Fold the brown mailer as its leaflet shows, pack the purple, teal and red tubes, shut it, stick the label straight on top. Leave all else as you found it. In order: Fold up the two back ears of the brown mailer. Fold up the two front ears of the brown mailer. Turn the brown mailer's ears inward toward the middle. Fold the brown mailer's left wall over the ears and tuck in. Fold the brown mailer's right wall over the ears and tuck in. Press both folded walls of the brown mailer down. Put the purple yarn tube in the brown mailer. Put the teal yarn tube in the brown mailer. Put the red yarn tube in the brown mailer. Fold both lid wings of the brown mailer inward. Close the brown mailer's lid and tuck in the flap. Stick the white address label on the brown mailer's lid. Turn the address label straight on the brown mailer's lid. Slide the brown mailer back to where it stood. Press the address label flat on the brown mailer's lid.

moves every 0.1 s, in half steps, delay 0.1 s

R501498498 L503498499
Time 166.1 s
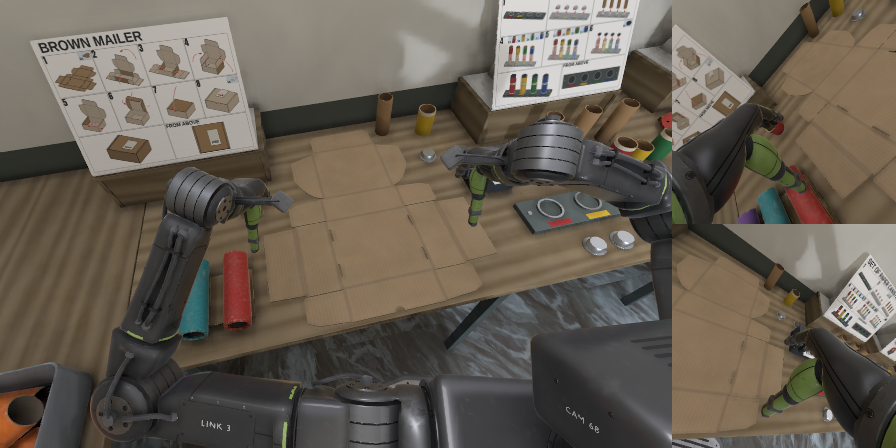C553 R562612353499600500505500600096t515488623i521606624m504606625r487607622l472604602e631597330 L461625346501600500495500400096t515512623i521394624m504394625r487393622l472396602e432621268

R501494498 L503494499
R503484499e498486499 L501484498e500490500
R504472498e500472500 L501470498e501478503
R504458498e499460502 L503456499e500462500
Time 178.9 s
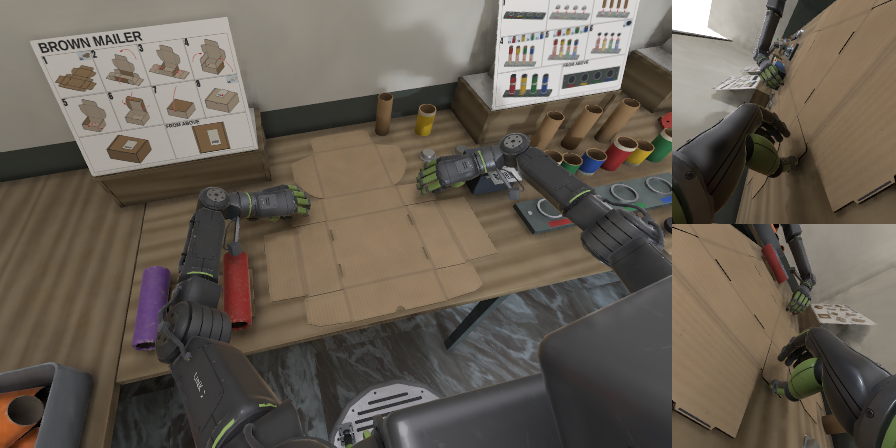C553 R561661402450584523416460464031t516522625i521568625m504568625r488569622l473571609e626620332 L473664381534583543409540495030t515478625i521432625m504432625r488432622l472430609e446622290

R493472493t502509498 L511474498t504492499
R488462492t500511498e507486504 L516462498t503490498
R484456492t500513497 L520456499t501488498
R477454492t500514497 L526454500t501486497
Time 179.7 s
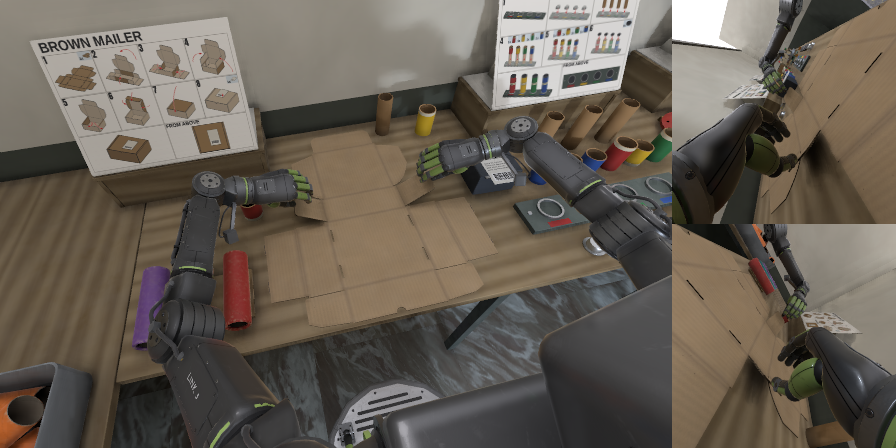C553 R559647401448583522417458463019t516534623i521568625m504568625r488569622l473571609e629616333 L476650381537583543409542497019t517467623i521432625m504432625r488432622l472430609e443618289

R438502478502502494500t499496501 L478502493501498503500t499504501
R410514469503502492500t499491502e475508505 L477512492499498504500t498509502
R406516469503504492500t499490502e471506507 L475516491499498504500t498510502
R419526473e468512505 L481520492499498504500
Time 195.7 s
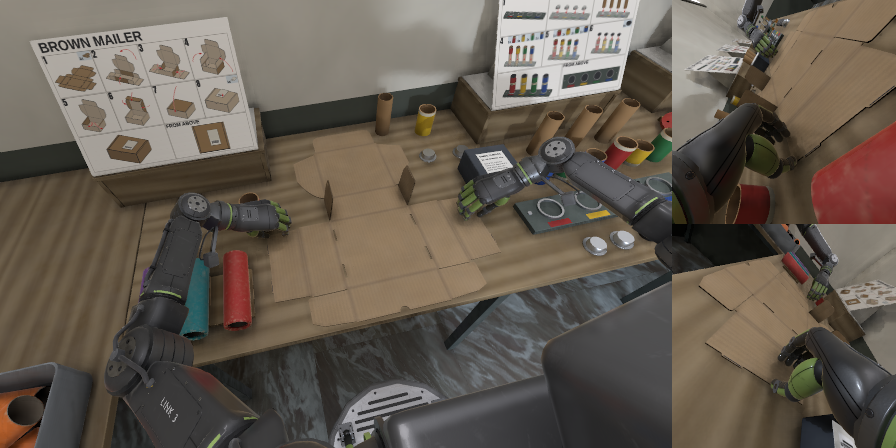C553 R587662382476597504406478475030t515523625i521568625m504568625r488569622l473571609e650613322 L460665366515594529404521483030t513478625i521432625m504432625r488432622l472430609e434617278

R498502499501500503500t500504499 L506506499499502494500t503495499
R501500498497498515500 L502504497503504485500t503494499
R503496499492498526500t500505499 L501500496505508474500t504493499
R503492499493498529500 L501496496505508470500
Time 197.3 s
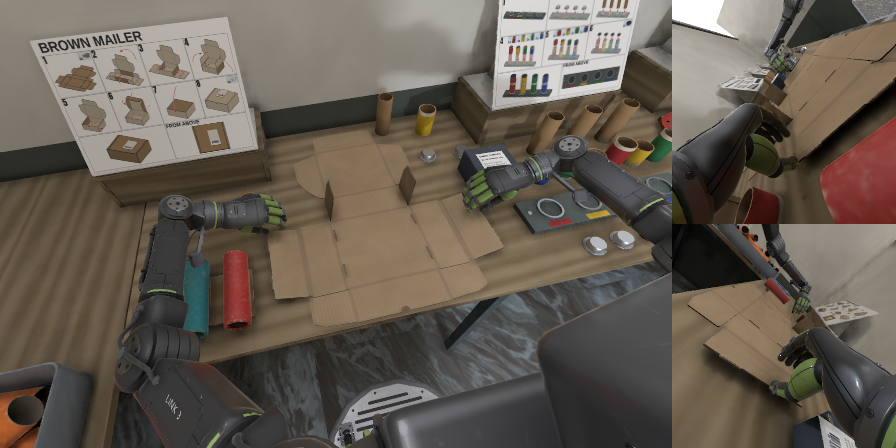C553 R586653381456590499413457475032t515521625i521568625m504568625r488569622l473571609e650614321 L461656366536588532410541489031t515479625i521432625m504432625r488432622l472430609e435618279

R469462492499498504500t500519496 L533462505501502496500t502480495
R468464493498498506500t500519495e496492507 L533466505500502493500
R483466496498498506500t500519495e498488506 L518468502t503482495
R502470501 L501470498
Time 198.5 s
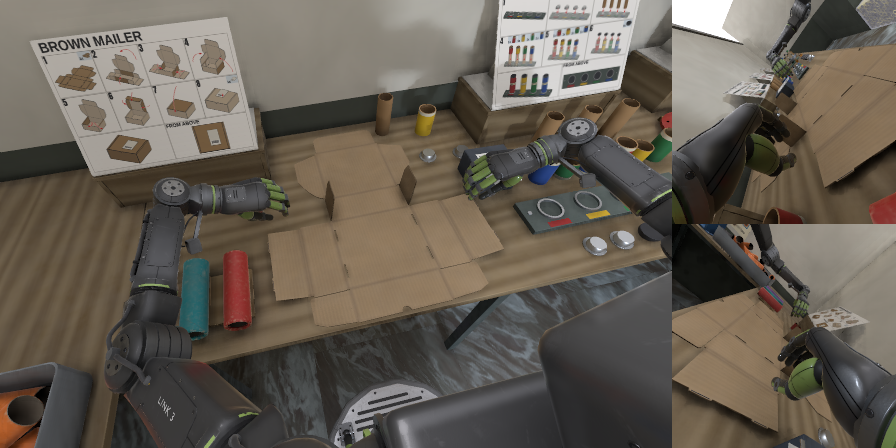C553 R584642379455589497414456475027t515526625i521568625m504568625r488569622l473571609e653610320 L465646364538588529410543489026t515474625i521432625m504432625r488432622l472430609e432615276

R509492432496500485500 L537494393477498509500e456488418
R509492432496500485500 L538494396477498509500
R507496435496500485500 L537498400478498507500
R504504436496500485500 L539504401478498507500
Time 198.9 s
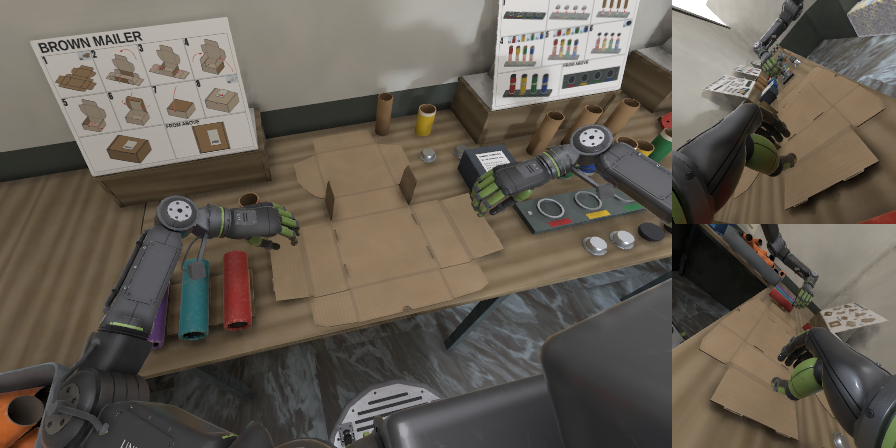C553 R586642364466594495409466476027t515526625i521568625m504568625r488569622l473571609e662606313 L473645341531594515408534481026t515474625i521432625m504432625r488432622l472430609e423612259

R498516427496500488500 L546518406483498508500
R493530416498500492500 L553532413488500507500
R488544410499500494500 L556546419494500506500
R484546415501500496500 L554548430498500503500e494490462
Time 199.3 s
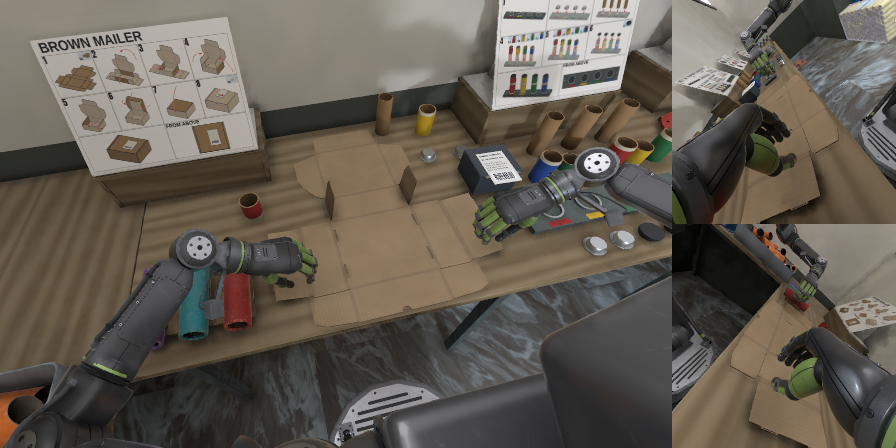C553 R584650345474596493406473477027t515526625i521568625m504568625r488569622l473571609e669603304 L485653319525597507406526477026t515474625i521432625m504432625r488432622l472430609e420608246

R489530447 L533530457e497494479
R496508481 Le499496494
L500500500
hold
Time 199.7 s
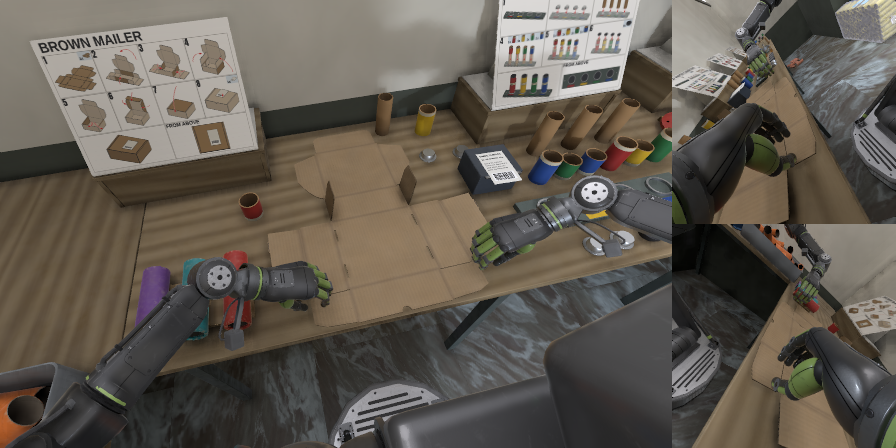C553 R583653340475597494406474477027t515526625i521568625m504568625r488569622l473571609e671602301 L487656316525597507406526477026t515474625i521432625m504432625r488432622l472430609e419607244

hold
R500498500
R500516500 L500516500
R500546500e494512506 L502546504
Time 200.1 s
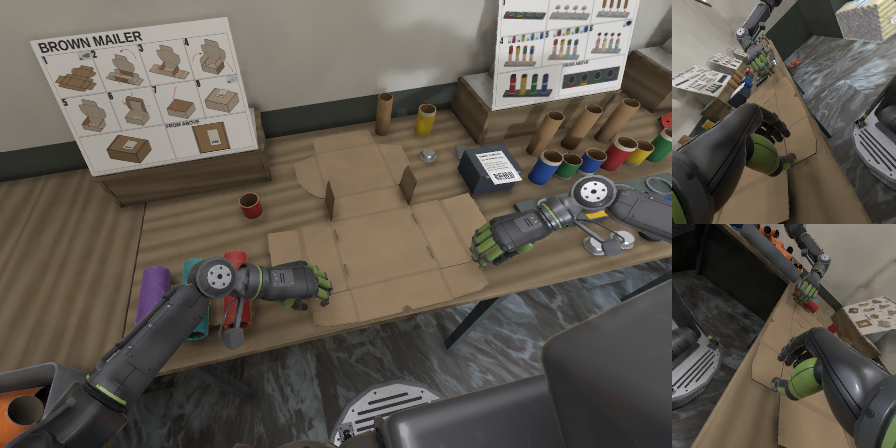C553 R583654341475596494406474477027t515526625i521568625m504568625r488569622l473571609e670603301 L487657316525597507406526477026t515474625i521432625m504432625r488432622l472430609e420608244

R500554500 L502554504
R499536502 L501536503
R491516496 L509516504
R475504491 L526506505t500501500
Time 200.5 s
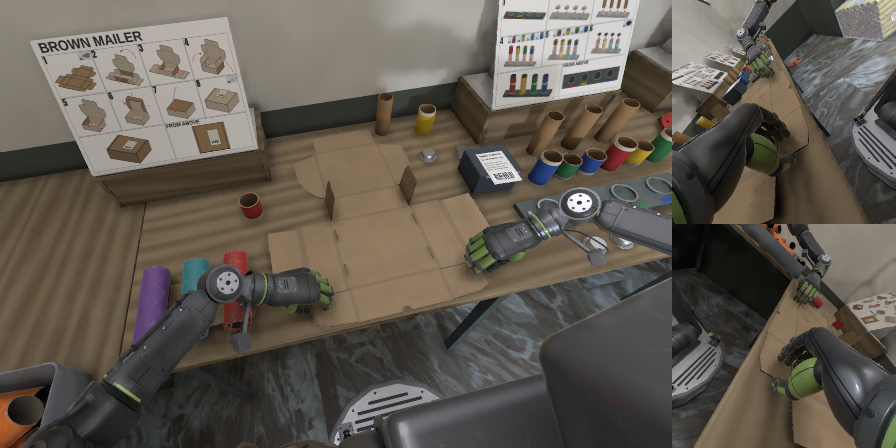C553 R582662341474596493406474477027t515526625i521568625m504568625r488569622l473571609e669606302 L488665317525597507406526477026t515473624i521432625m504432625r488432622l472430609e421612245

R472500491 L530506505
R485498497 L518506502
Rt500503499
Rt500505499
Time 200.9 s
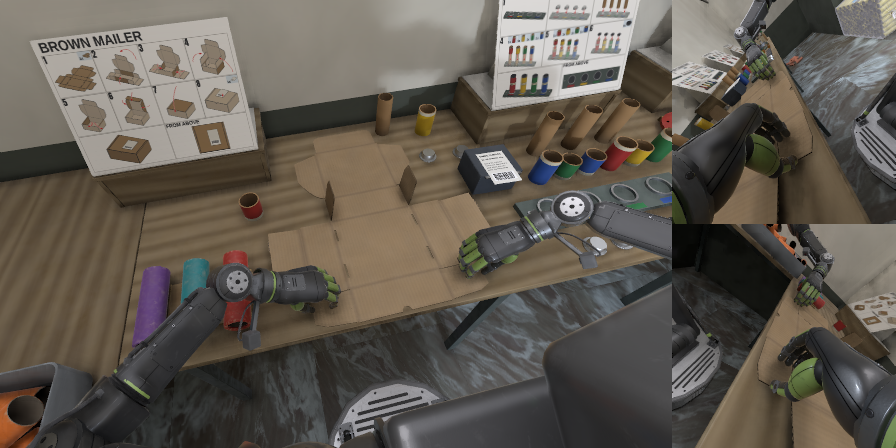C553 R579662340475597494406474477031t515522625i521568625m504568625r488569622l473571609e668607304 L491665318524597507406525477030t515477625i521432625m504432625r488432622l472430609e422613247

Rt500506499 Lt500496500
R498498499497500508500t500507499 L504506498502502489500
R503496499495500523500 L501504498505502474500t500495499
R504492501492500531500t500509498 L498500499507500468500t500494499
R502490501493500529500 L499496497507500471500t500493499
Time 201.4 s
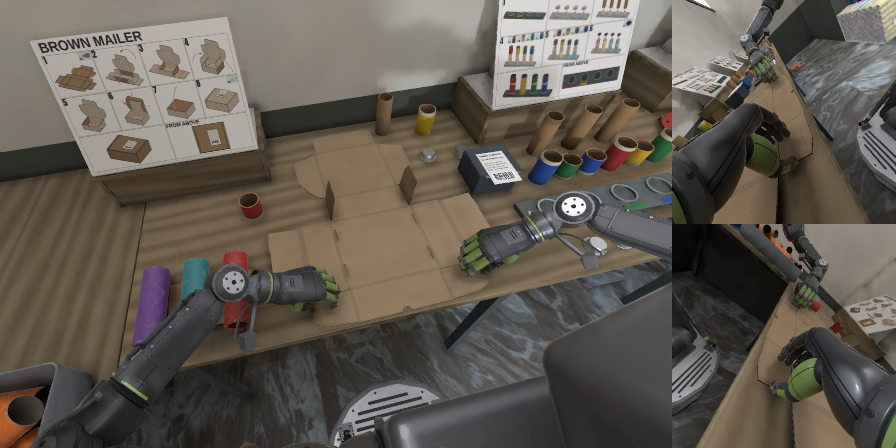C553 R579662340466593491409465478032t515521625i521568625m504568625r488569622l473571609e669608301 L491664318534594509409535478031t515478625i521432625m504432625r488432622l472430609e422614244

R497484501496500521500t501511498 L503490499505500477500t500492499
R494476498t501513498 L507480500t500490499
R491468496t501514497 L512470501t500488498
R484462494498498503500t501515497 L516462501t501486498
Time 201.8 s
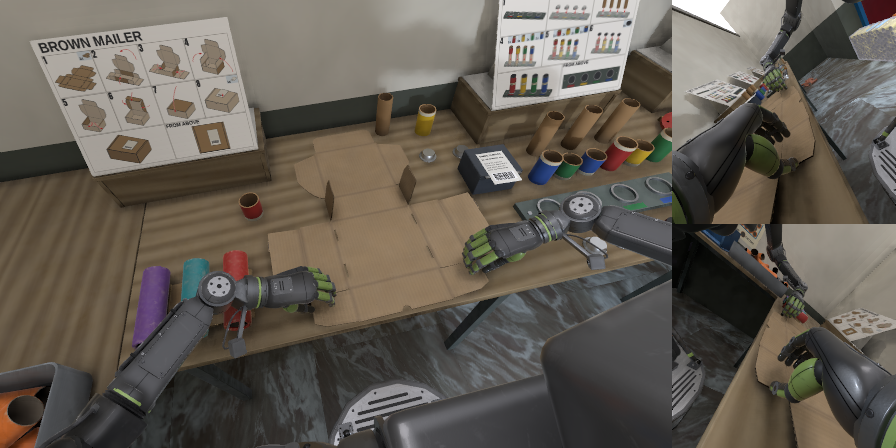C553 R579658340455589489414454479033t515520625i521568625m504568625r488569622l473571609e670608300 L491661318545589511414546479034t514482625i521432625m504432625r488432622l472430609e422614242

R478458493t501517497 L522456503t501483497
R475456491t501518496 L527454503t501481497
R484460494t501520496 L518458502t502479496
R503468499500500500500t502520496 L501466498500502500500t502477495
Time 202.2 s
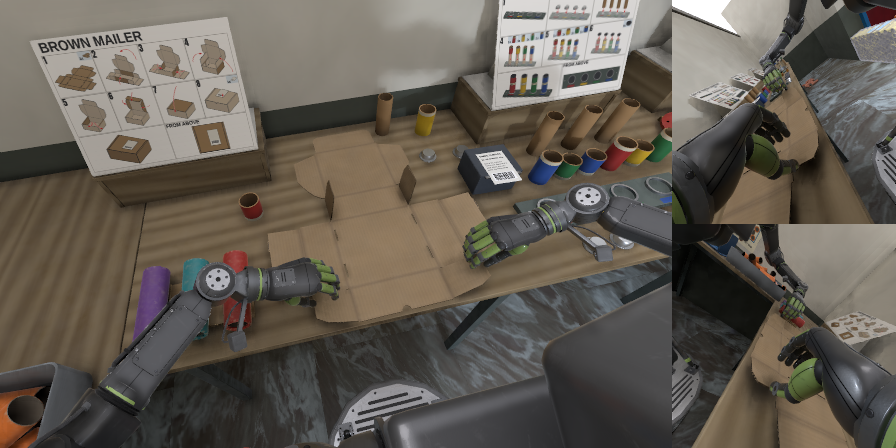C553 R576648339455589489414454479027t514526624i521568625m504568625r488569622l473571609e670605301 L494651319544589512414546479032t514479625i521432625m504432625r488432622l472430609e421612243

R487484506501500498500t502514497 L487482494499502502500t503480495e493480496
R443502513502500494500t500499501e469522539 L480502494499500502500t501498500
R408514516503500492500t499490503e447538561 L477514495498500503500t499510503
R397516518503500492500t499488503 L477518495499500504500t499512503
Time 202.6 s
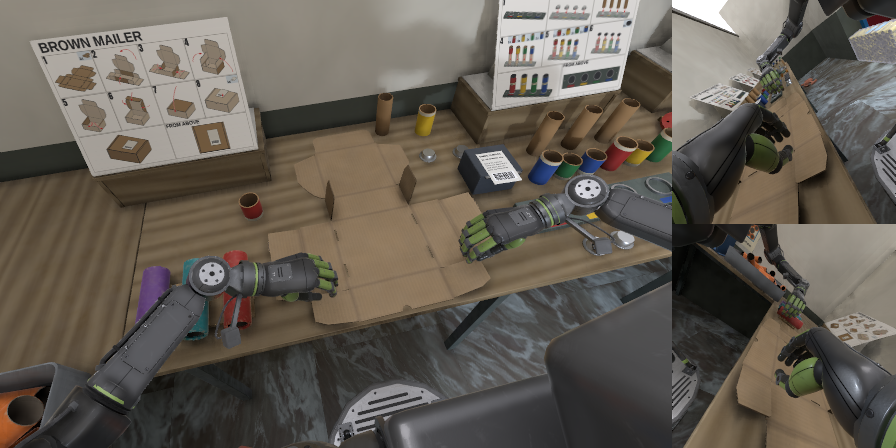C553 R569647341458590489412457479016t516537622i521568625m504568625r488569622l473571609e664609308 L491650318543590511413544479016t516463622i521432625m504432625r488432622l472430609e420609242

R405522514503500492500 L479518496499500504500t499509502
R421534510503500495500 L483520493
R448548506502500497500t500498500 L490526493501500503500
R480558501 L498526496501500503500
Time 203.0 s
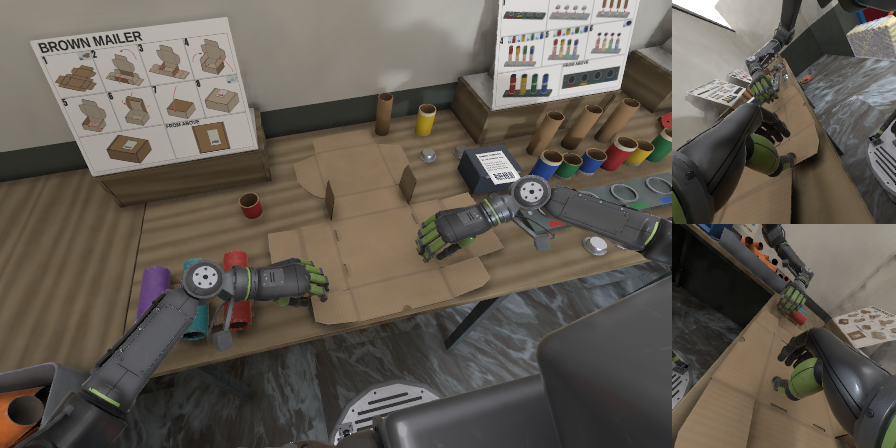C553 R550654345463592490410462478026t515527624i521568625m504568625r488569622l473571609e651618318 L486655317540591510412542478026t515474624i521432625m504432625r488432622l472430609e420609241

R499548497 L501520498
R504522498
hold
hold
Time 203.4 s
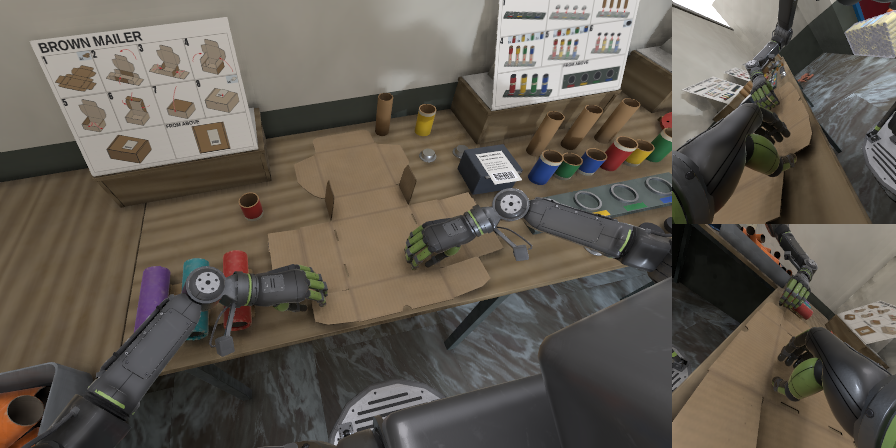C553 R548662345464593490410462478025t515527624i521568625m504568625r488569622l473571609e650620317 L486659317539591510411541479027t515474625i521432625m504432625r488432622l472430609e420610241

R503500499t500498501 L503520499
R506500499 L508538498
R506500499t500497501 L516528501
Rt499496501 L522506503
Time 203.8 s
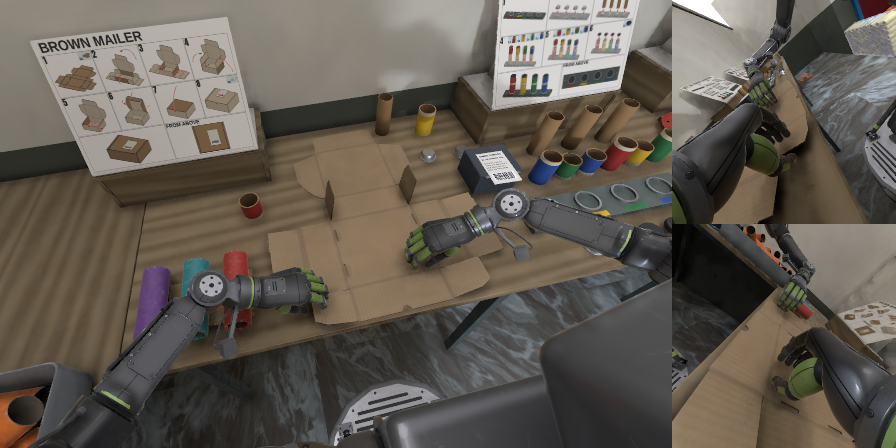C553 R549662345464593491410463478024t515529624i521568625m504568625r488569622l473571609e650620317 L487664317540591510411541479027t515474625i521432625m504432625r488432622l472430609e422613242

Rt499495501 L530498505
Rt499494501 L534494506501500498500
L527472506503500488500
R503500499t499493501 L521446504504500479500
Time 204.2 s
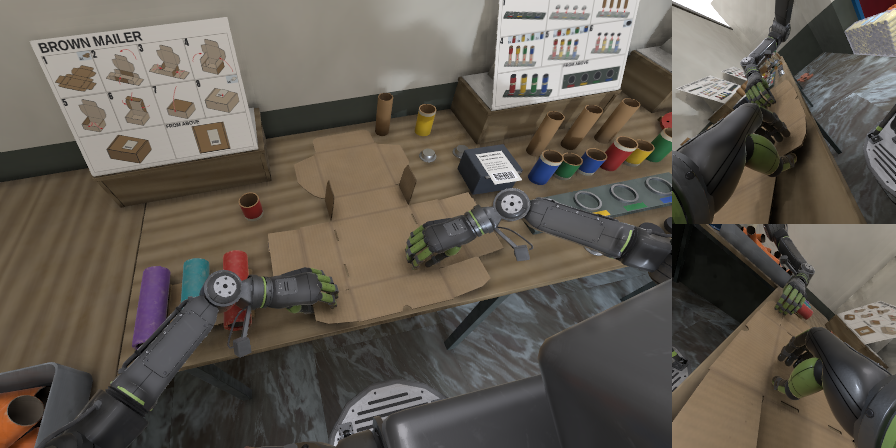C553 R549662345464593490410462478025t515528624i521568625m504568625r488569622l473571609e650620317 L494662318543590511413544479027t515475625i521432625m504432625r488432622l472430609e423616244

L530432505505500477500t501500500e499496502
Rt499493501 L547434509504500483500e500498514
Rt499493501 L567448515501500496500
L579464519499500504500t500498499
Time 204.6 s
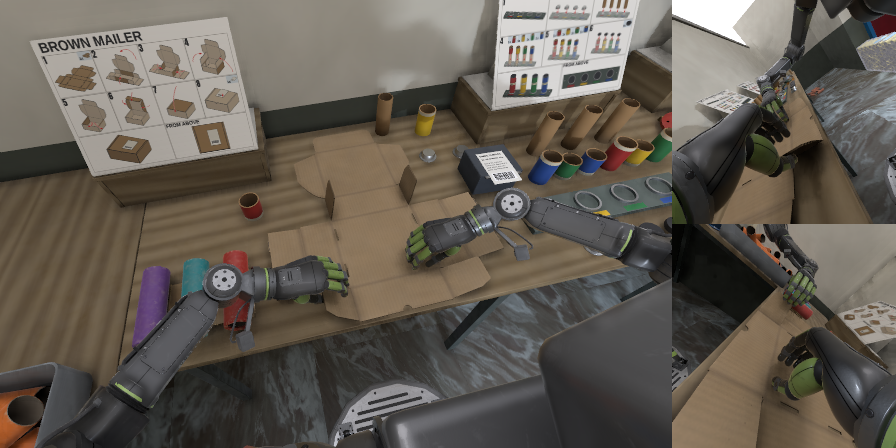C553 R549662345464593490410463478026t515527624i521568625m504568625r488569622l473571609e650620317 L502650320553584513418554480029t515476625i521432625m504432625r488432622l472430609e423616247

Rt499493500 L585486520
L583508519502498497500
L573532517504500486500
R503498499 L558550514505500477500t500499500
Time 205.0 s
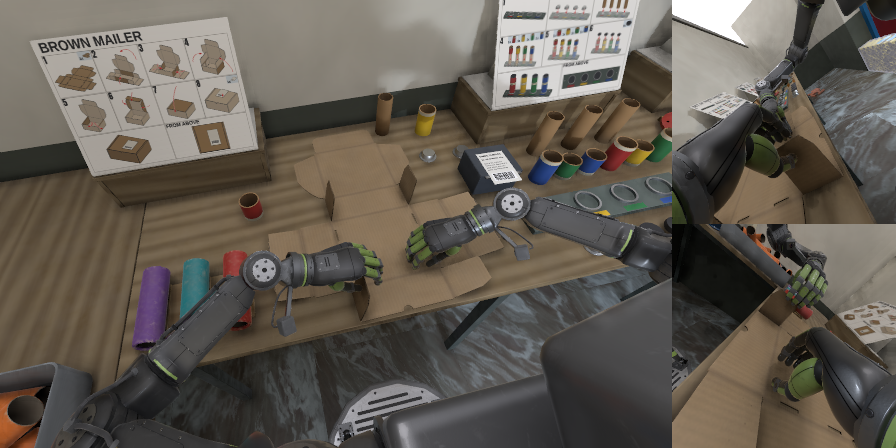C553 R549662345464593490410463478027t515526624i521568625m504568625r488569622l473571609e650620317 L519649325553584513419555480027t515474624i521432625m504432625r488432622l472430609e429624258

R501492498t499494501 L536564507505500482500e538558494
R506482494 L516566501504498491500e528542490
R528462476501500503500t500498501e534472484 L506542499
R554444459499500504500t501504500 L501512498501500498500
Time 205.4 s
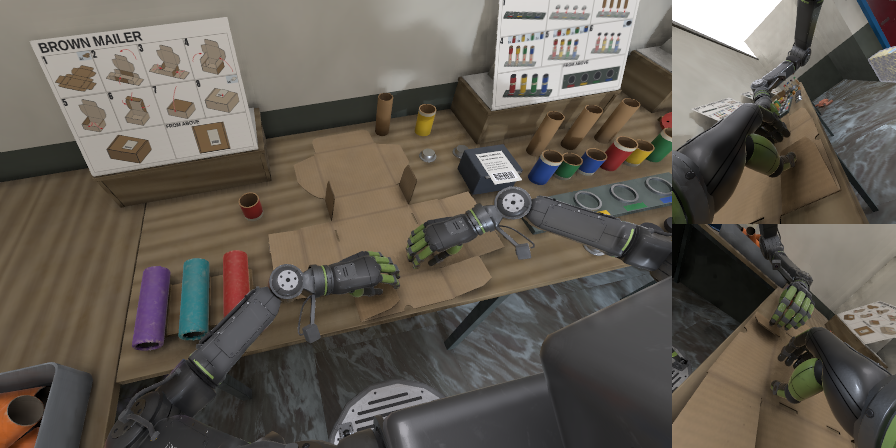C553 R551658343463592490410462478033t514520625i521568625m504568625r488569622l473571609e654617316 L527662327562577516425564481021t516468623i521432625m504432625r488432622l472430609e436634256

R573444462499500504500t501505500 Lt499506502
R584458474499500504500t501505500 Lt498508502
R592476496498498503500 Lt499509502
R595492515 Lt499510502
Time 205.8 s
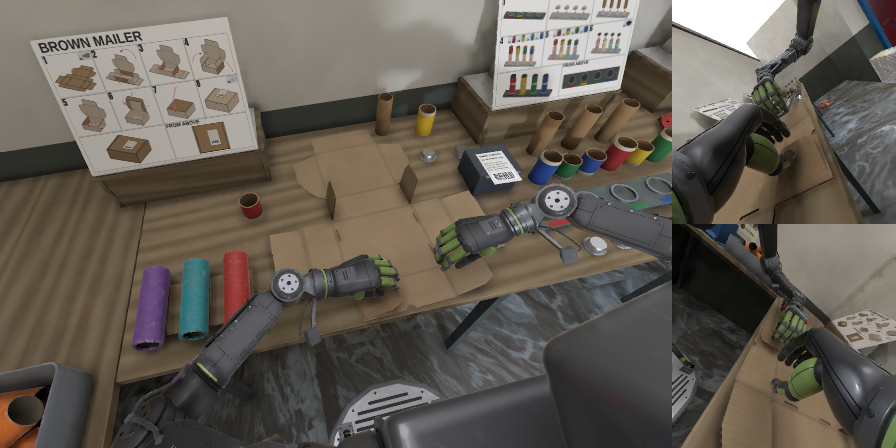C553 R569649338460591491411459478027t515525625i521568625m504568625r488569622l473571609e667607305 L527662326562577516426564482021t515469623i521432625m504432625r488432622l472430609e436634256

R599500525 Lt499511502
R592504525498500499500 Lt499512502
R552522513 Lt499513502
R509544501 L498506499t499513502
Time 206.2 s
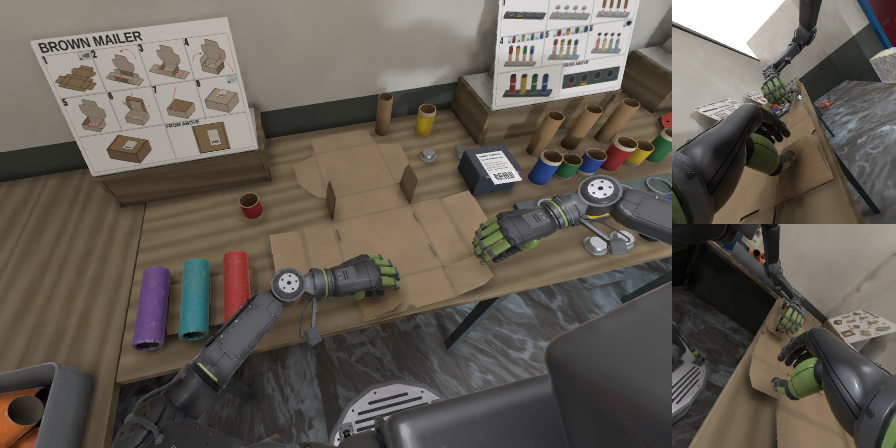C553 R586649342460591490412459478027t515526625i521568625m504568625r488569622l473571609e672602299 L527661326562577516426564482022t515470623i521432625m504432625r488432622l472430609e436634256

R488556497 Lt499514502
R486554496e489522509 Lt499515502
R482532495e492512509
R477508495 Lt498516502
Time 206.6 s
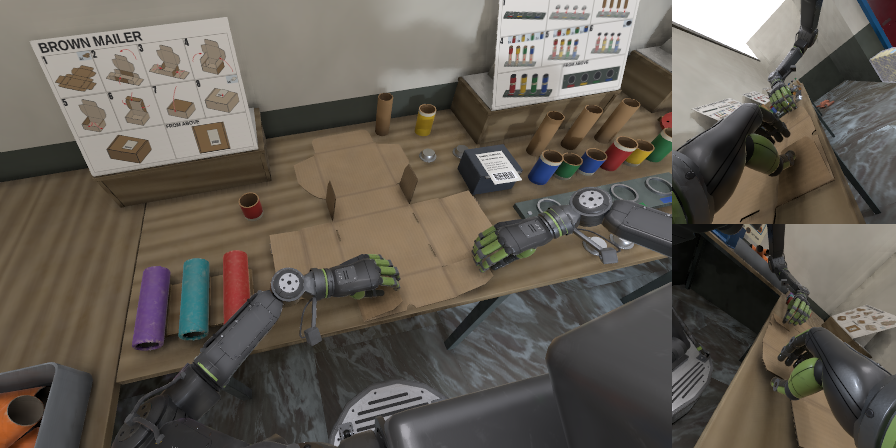C553 R584661341460591490411459478027t515526625i521568625m504568625r488569622l473571609e670607300 L527661327562576516426564482023t516470623i521432625m504432625r488432622l472430609e436634256

R469498492 Lt498517502
R468492491501500503500 Lt498518502
R474468492497500512500
R479446496494500520500t500500499 Lt498519503
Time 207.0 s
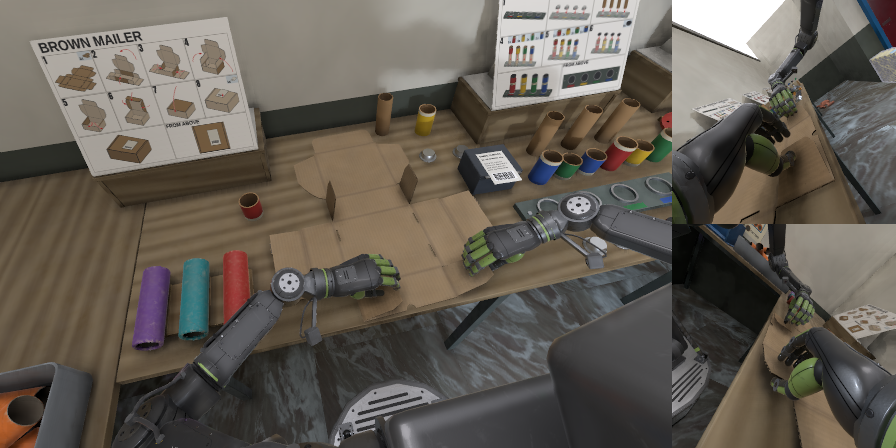C553 R579660340459590489412457478027t515526625i521568625m504568625r488569622l473571609e669608301 L527661327563576516426564482023t516471623i521432625m504432625r488432622l472430609e436634256

R468436493496500521500 Lt498520502
R451434487496500517500 Lt498520502
R433446485498500506500 Lt498521502
R421464481501500496500e477508535
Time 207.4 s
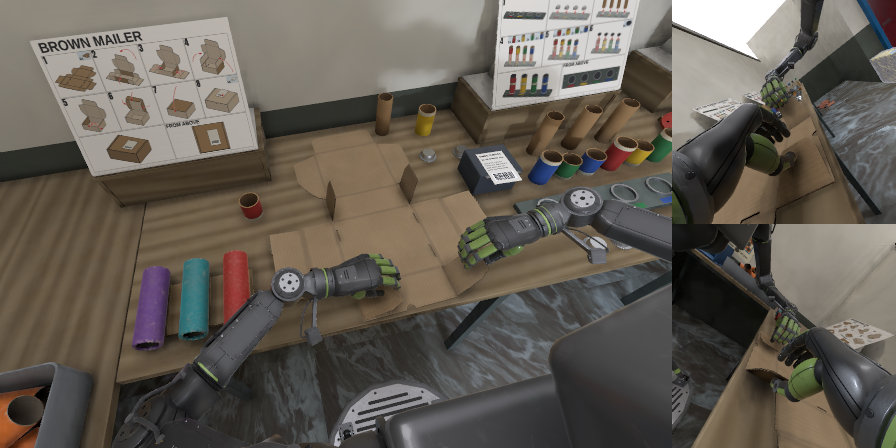C553 R568645337447584486419446479029t515524624i521568625m504568625r488569622l473571609e667609303 L527661326563576516426565482024t515472624i521432625m504432625r488432622l472430609e436634256

R415486480t499502500 Lt498521502
R418506479499500504500t499503500 Lt498522501
R428532481497502515500
R441552485496502521500 Lt498523501
